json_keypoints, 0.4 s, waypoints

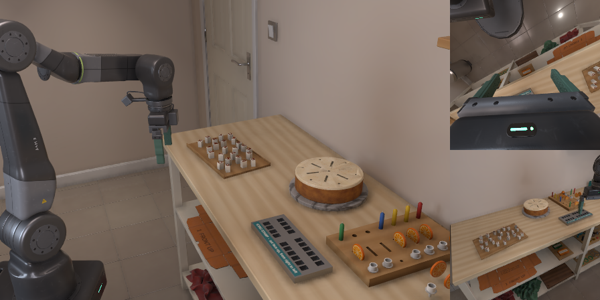R 341 259 271, 0 0 -100, 1 100 0, 110. Base. Camera 578 -895 802, -6 91 -42, 100 4 -4
{"arm": {"points": [340.7, 259.4, 390.6, 340.2, 194.5, 270.5, 341.4, 324.5, 270.6]}, "base": [0.0, 0.0, 0.000]}

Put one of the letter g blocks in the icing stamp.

{"arm": {"points": [341.7, 261.2, 390.2, 341.1, 196.1, 270.3, 342.2, 326.1, 270.1]}, "base": [48.7, 101.5, 0.049]}
